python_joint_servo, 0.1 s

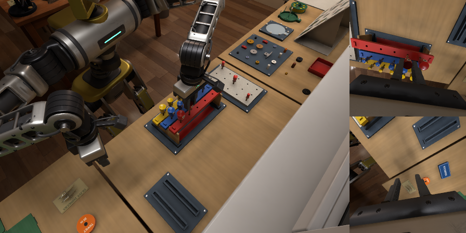R joints 103 74 -83 122 104 -105 -13, 340 -300 1023, 0 0 -100, 90 -44 0, 40. L joints 112 14 -106 93 112 -80 65, 422 11 984, 0 0 -100, -15 -99 0, 21. Torso joints 375. Base. Camera 635 -351 1527, -34 44 -83, 81 59 -2
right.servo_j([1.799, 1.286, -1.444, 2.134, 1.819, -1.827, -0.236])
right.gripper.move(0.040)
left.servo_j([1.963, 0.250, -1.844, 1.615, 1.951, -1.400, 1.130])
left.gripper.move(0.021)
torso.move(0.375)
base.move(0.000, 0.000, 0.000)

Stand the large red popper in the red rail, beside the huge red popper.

left.servo_j([1.961, 0.258, -1.844, 1.624, 1.946, -1.390, 1.132])
left.gripper.move(0.014)
